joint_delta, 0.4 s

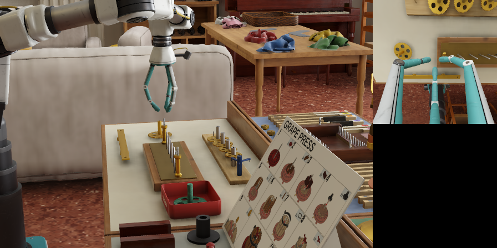R joints 113 28 -112 92 -76 77 6, 552 -49 142, 0 -1 -100, -61 -80 0, 25, tips 0 -19 199, 17 10 200, -17 10 199. Torso joints 257. Camera 84 -1965 616, 26 93 -26, 96 -28 -2

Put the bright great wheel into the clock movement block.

R473336521373523500539501t500500500i499500500m499500500
